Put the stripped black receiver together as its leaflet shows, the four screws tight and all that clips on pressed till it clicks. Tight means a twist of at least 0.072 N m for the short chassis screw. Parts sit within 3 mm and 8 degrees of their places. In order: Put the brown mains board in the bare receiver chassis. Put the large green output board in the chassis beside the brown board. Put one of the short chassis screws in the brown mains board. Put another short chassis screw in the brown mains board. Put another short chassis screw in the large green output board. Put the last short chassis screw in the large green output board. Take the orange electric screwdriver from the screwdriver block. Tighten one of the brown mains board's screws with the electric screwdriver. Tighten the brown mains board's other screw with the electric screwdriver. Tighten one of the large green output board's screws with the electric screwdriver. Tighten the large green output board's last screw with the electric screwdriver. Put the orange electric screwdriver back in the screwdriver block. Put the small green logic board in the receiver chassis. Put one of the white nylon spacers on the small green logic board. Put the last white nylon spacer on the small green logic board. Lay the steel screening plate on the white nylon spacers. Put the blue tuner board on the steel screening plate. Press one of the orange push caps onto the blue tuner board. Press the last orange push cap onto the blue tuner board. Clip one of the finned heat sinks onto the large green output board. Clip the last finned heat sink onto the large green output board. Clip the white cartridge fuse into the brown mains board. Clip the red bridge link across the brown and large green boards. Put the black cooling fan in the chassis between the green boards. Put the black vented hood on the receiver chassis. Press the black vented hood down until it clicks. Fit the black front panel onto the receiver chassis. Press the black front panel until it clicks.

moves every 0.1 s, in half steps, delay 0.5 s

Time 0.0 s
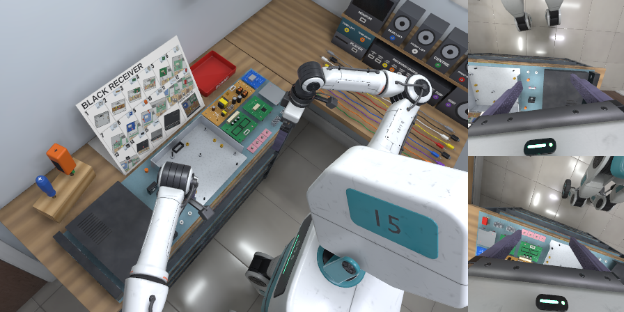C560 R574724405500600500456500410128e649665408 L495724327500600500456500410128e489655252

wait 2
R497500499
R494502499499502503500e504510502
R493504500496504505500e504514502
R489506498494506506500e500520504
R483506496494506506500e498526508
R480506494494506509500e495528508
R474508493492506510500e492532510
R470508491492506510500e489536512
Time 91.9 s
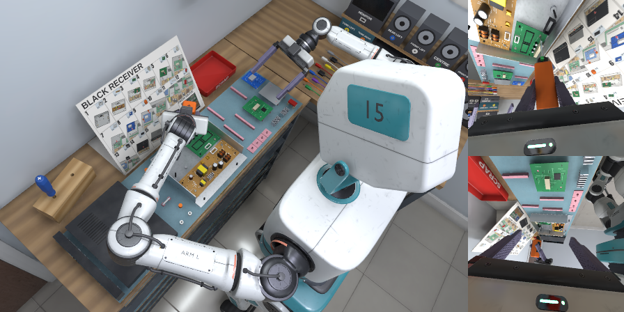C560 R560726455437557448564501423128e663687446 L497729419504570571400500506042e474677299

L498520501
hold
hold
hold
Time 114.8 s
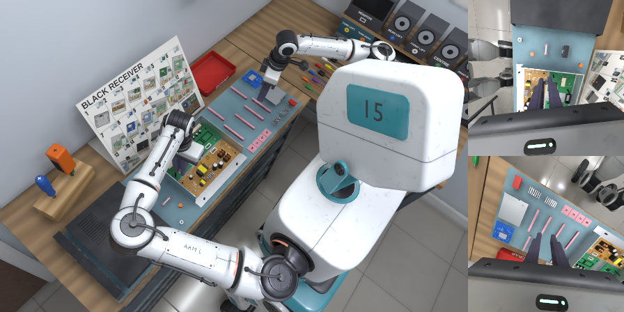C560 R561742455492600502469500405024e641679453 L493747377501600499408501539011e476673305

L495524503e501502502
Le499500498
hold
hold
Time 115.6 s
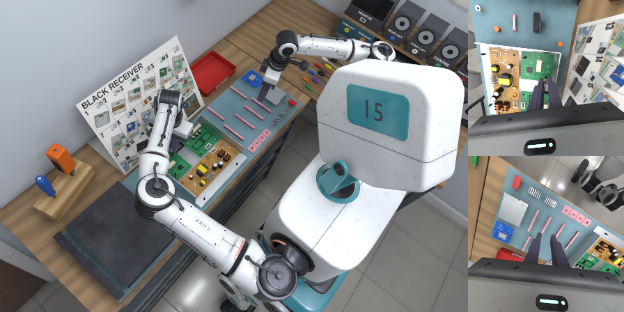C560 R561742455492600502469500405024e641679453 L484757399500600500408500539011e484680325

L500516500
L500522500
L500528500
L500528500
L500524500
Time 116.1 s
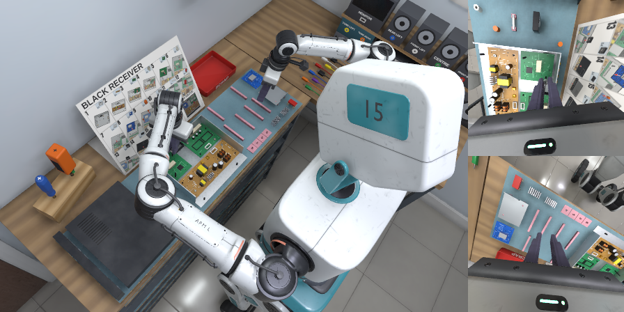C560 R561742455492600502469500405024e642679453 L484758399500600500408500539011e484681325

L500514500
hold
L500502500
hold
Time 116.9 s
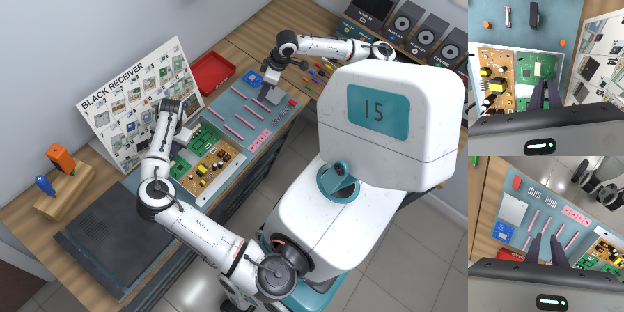C560 R561742455492600502469500405024e642679453 L484766399500600500408500539011e484685326

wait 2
L500480500
L502458499
L502434492
L505422478e489450476
L512436445e475454442
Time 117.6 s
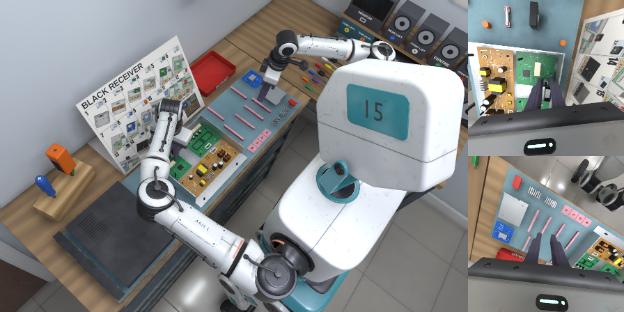C560 R561742455492600502469500405024e642679453 L484767399500600500408500539019e484685326

L520460412500500500505e464474418
L521482396e466482406
L522494393
L524500392
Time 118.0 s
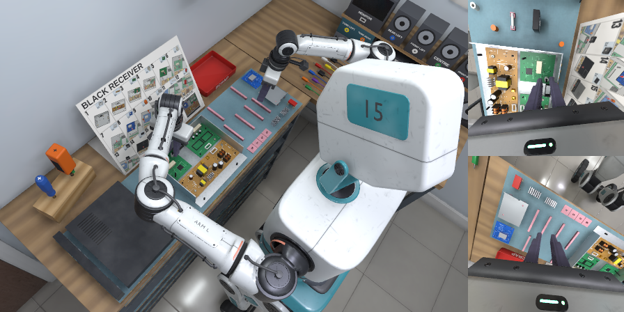C560 R561742455492600502469500405024e642679453 L485758399500600500408500539019e483681324

L524502392
L524504392
L522506393
L522516401e504506414
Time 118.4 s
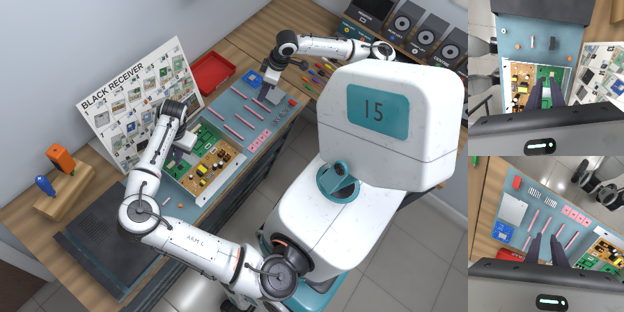C560 R561742454492600502469500405024e642679453 L488748382499600501408499539019e476673307

L519528414e508510426
L512532445
L507530474
L502518492
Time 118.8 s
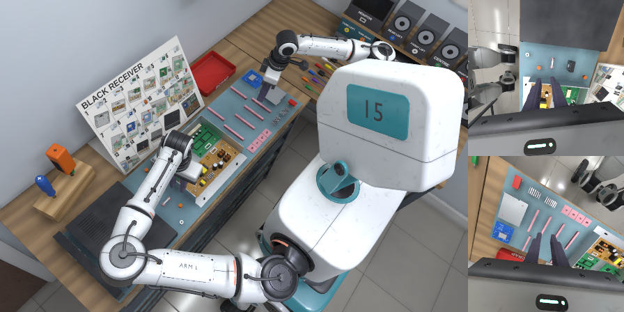C560 R561742455492600502469499405024e642679453 L493748358499600501408499539024e473673286

hold
hold
hold
L500518500
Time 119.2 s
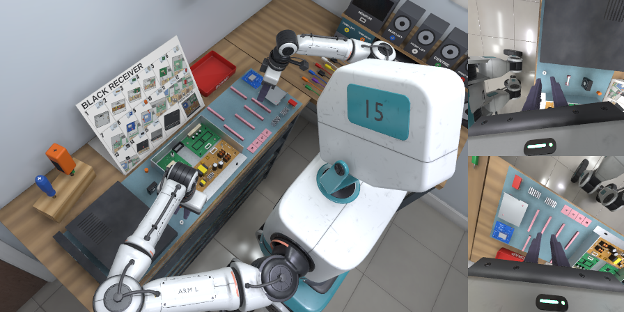C560 R561742454492600502469500405024e642679453 L497753341499600501408499539024e474676269

L498538501
L500554500
L500558500
L500548500
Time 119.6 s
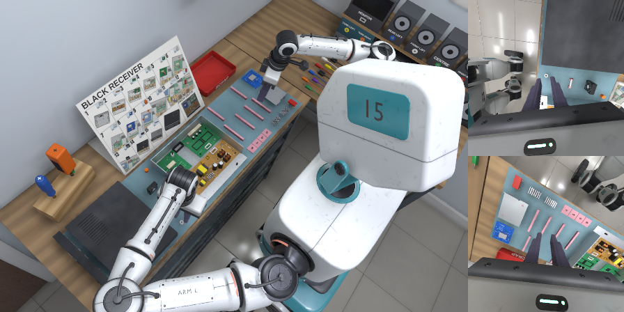C560 R561742455492600502469500405024e642679453 L498755339500600500408500539024e474677269

L500530500
L500514500
hold
hold
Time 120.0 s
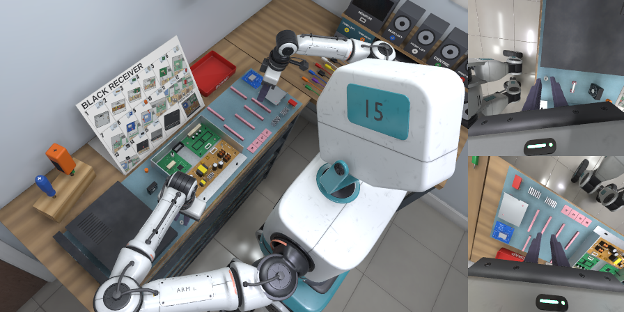C560 R561742455492600502469500405024e642679453 L498764339500600500408500539024e474680270

L502500499500500500476
hold
hold
hold
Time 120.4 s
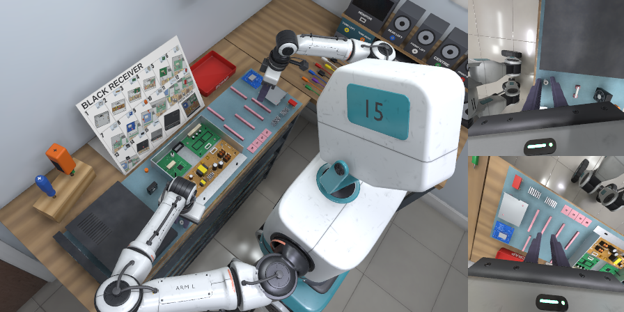C560 R561742455492600502469500405024e642679453 L497770340500600500408500539024e473684271

hold
hold
hold
hold
L500476500
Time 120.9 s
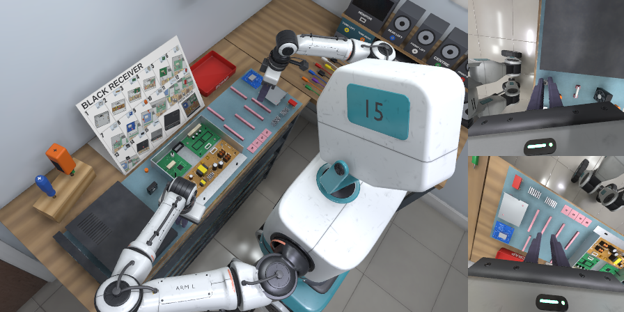C560 R561742455492600502469500405024e642679453 L498770339500600500408500539011e473684271

L498450501e502470496
L497422507
L496406519
L488426555
L479456594
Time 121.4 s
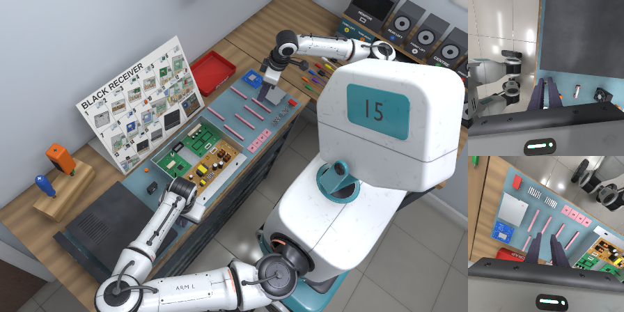C560 R561742455492600502469500405024e642679453 L498770339500600500408500539011e473684271

L474482616
L475498620e504496611
L477516612e511504602
L479530597e513514584
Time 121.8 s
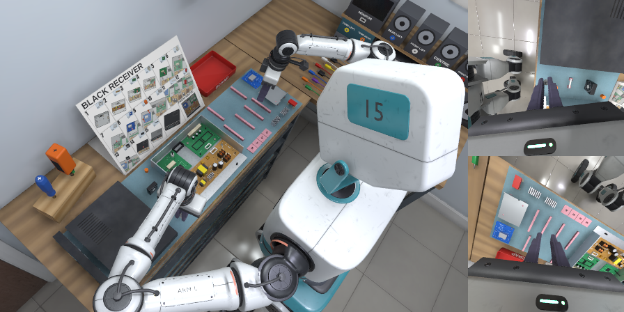C560 R561742455492600502469500405024e642679453 L497754341500600501408499539011e474676270

L485540562e509522551
L494540528e504520526
L497524507
L498508501
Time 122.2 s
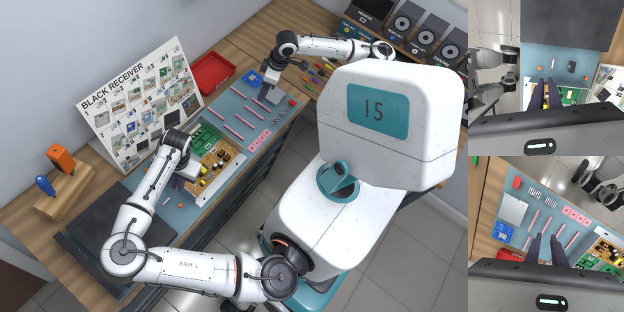C560 R561742455492600502469500405024e641679453 L492748365501600499408501539011e473673293

hold
hold
L499508498
L499516498
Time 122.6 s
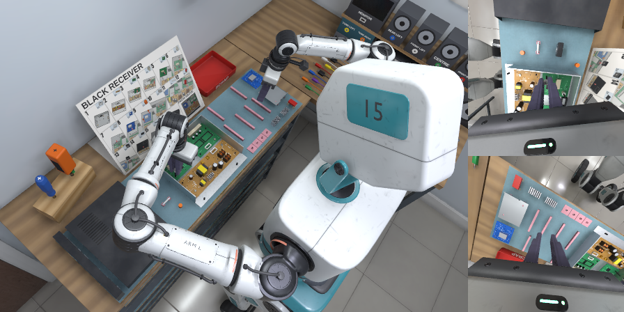C560 R561742455492600502469500405024e641679453 L489756379500600499408500539011e476677306

L500516500
L500516500
L500524500
L500530500
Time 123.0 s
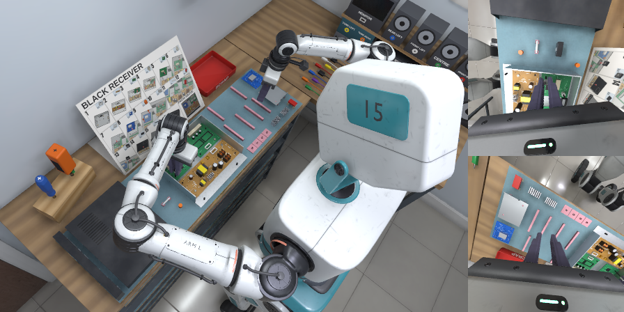C560 R561742455492600502469500405024e641679453 L489757379500600500408500539011e475677306

L500528500
L500524500
L500514500
hold
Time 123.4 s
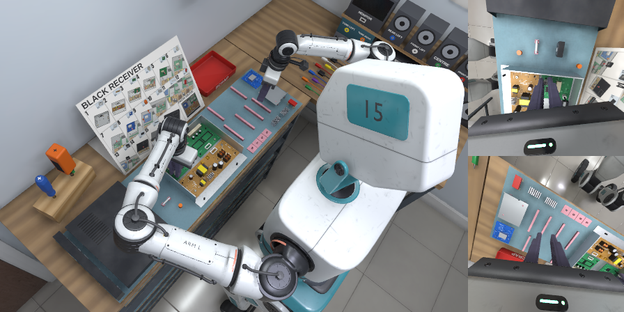C560 R561742455492600502469500405024e641679453 L489761379500600500408500539011e475679306

hold
L500504500499500498510
L500504500499500498508
hold
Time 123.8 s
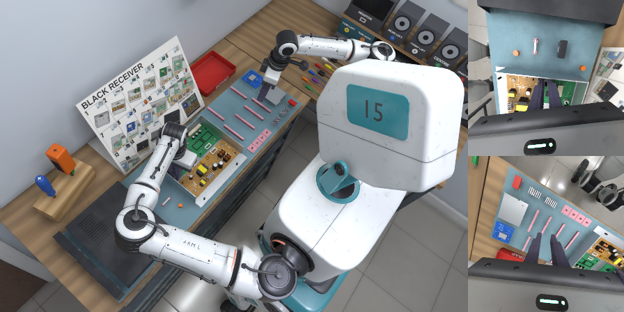C560 R561742455492600502469500405024e642679453 L489766379500600500408500539011e475682307

hold
hold
hold
hold
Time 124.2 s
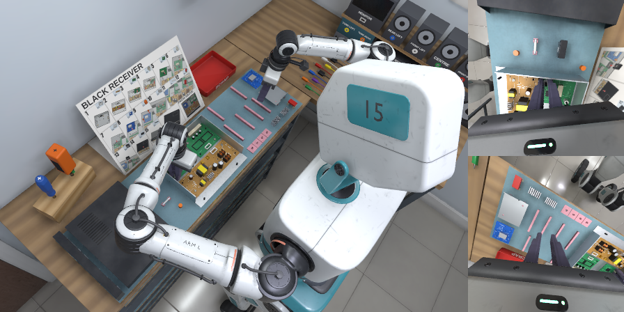C560 R561742455492600502469500405024e642679453 L489766379500600500408500539010e475683307

hold
R510502508500486500494 L500480500
R523506518501472497500 L500456500
R540510529501456497500 L497432492500496500500e499462487
R550512537500440496500 L492420479502488499500e496454472
R557514542500432496500 L476430451503470501500
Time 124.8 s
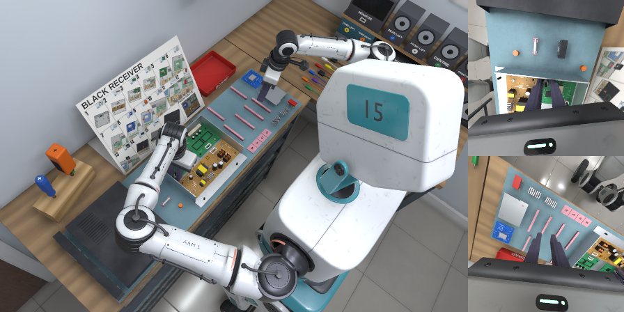C560 R561742455492600502469500405024e642679453 L489767379500600500408500539018e475683307

R559516543501430494500 L462452422504454500500
R560518545504430495500 L455470408503446498500
R558520546504428495500 L453480404503444498500
R557526544504432495500 L452486403504442500500e507502389
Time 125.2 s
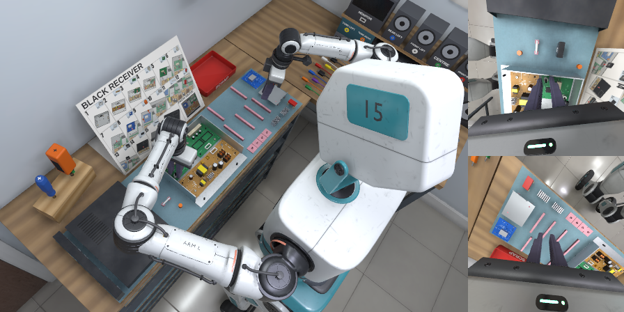C560 R566743458493600501489500401018e646680452 L489758378500600500407500538018e475678305

R549530540504440495500 L450488404504442500500e516500395
R534532528503458498500 L454490409503446501500
R519532514502476499500 L459490417503452501500
R509520506502490499500 L470492438501464502500
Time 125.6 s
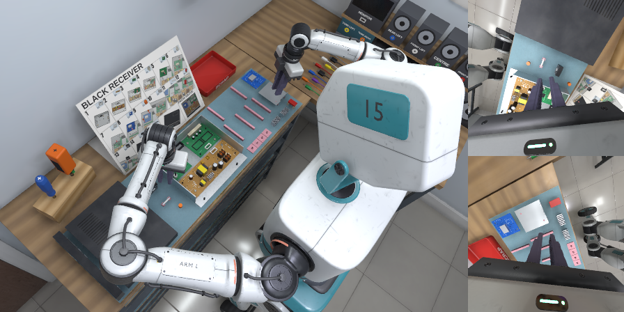C560 R579747468497600498541500409018e654682450 L481746363500600504400500508018e473673286

L481496462500476500500
R500500500500500500500 L489498483
L497500495498498501500
hold
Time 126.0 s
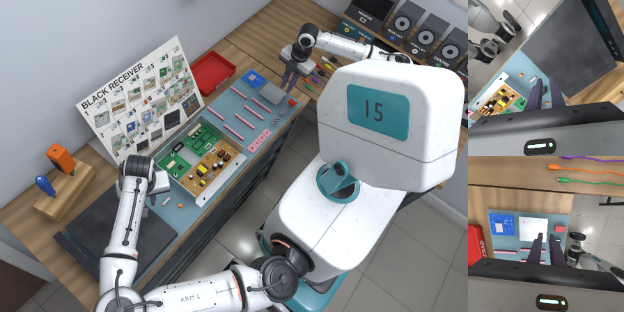C560 R589753476500600500576500435018e659684448 L471743342498600507406500465018e476674262

L500500500
R498502501
R498514501
R500530500
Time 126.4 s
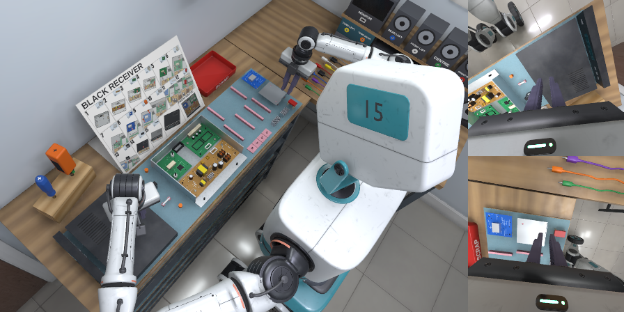C560 R590756477500600500579500438018e659684447 L466742333496600508415501447018e479676253

R500540500
R502544499
R501536502
R500524500
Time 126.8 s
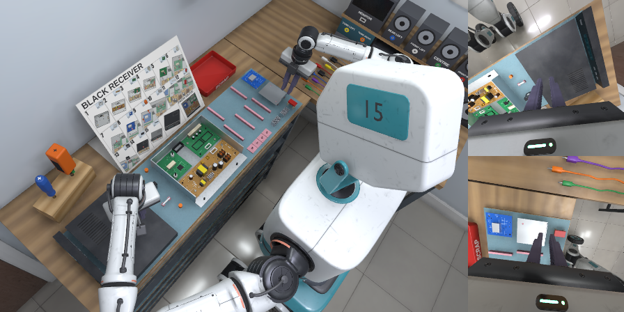C560 R590756477500600500579500438018e659684447 L466742333495600507415500447018e479676253

R500512500
hold
hold
R500500500500498500482
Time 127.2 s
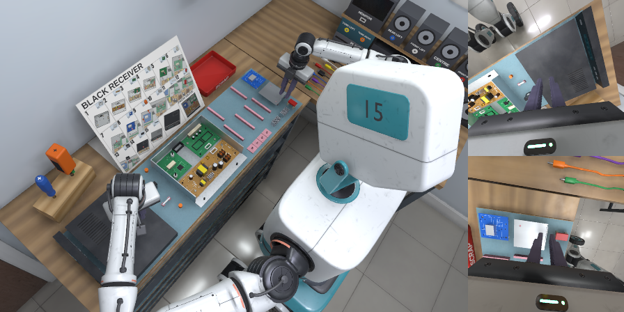C560 R590764477500600500579500438018e659686448 L466742333495600507415500447018e479676253

hold
R500500500500500500500
hold
hold
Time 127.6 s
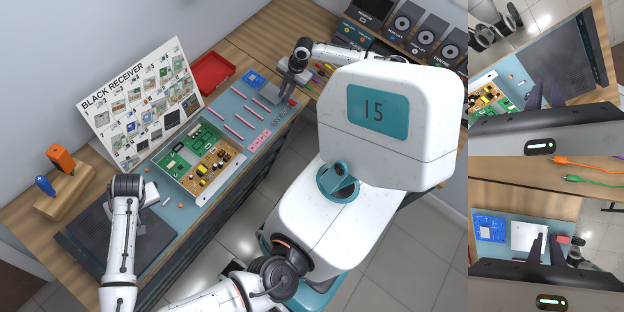C560 R590767477500600500579500438018e658687448 L466742333495600507415500447018e479676253

hold
hold
hold
R500478500
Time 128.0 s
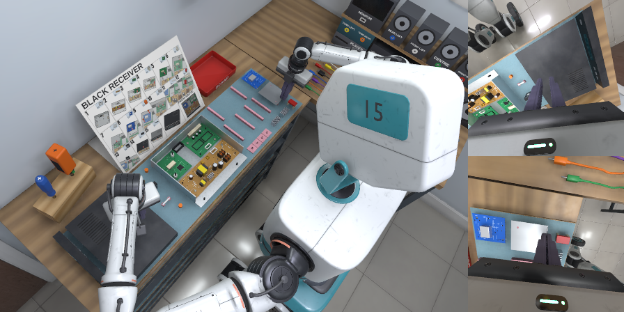C560 R590767477500600500579500439001e658687448 L466742333495600507415500447018e479676253

R499452498e504484500
R492426491
R481414481
R456434457
R430462431
R419484421e441488519
